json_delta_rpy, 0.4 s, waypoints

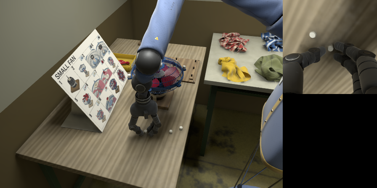R 619 141 12, -2 -1 -100, -81 -59 2, 18, tips 0 -21 176, 15 19 178, -15 19 178. Base. Camera 316 779 782, 35 -70 -62, -91 -41 -4

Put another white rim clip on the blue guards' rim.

{"arm": {"position": {"x": -1.1, "y": -0.6, "z": -2.8}, "rotation": {"roll": -0.1, "pitch": 0.2, "yaw": 0.0}, "grip": 0.07, "thumb": {"thumb_x": 0.0, "thumb_y": 3.1, "thumb_z": 1.1}, "index": {"index_x": 0.0, "index_y": -5.1, "index_z": 0.0}, "middle": {"middle_x": 0.0, "middle_y": -4.5, "middle_z": 0.0}}}
